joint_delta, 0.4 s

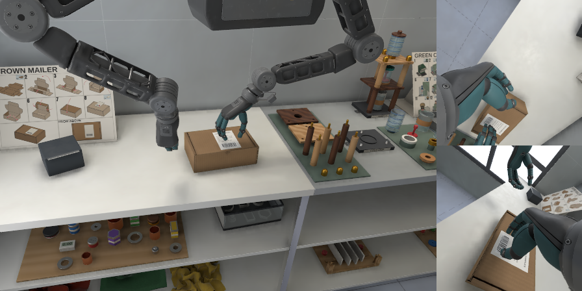R joints -5 42 -77 119 13 -40 -11, 74 -8 117, -4 1 -100, 8 100 1, 40, tips 15 19 124, 21 74 125, 4 75 126, -12 75 122. L joints -19 72 -86 132 -44 -57 -93, 64 226 173, 79 -36 -50, 46 -21 86, 21, tips 15 -29 124, 21 -64 125, 3 -64 125, -12 -64 122. Torso joints 610. Base. Camera -872 456 762, 77 -33 -55, -37 -93 5

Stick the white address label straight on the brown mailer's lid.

R522664516613576542484499t500500500i500500500m500500500r500500500 L500499500499500500500500t500500500i500500500m500500500r500500500 B500500500
